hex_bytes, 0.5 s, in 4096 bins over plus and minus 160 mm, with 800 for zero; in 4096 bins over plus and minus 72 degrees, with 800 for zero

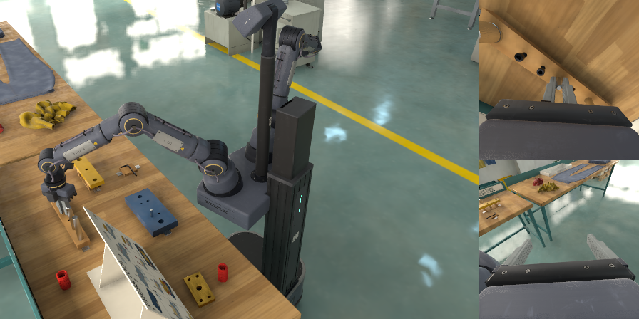R 165 795 1960, -89 43 11, 12 0 99, 110. L -620 1045 1133, 0 100 0, 95 0 -33, 12. Base. Camera 1087, 1 58 81, 100 -2 0

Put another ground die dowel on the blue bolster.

8037FE80480080080000080F8156C37FB80180EFEC800800800
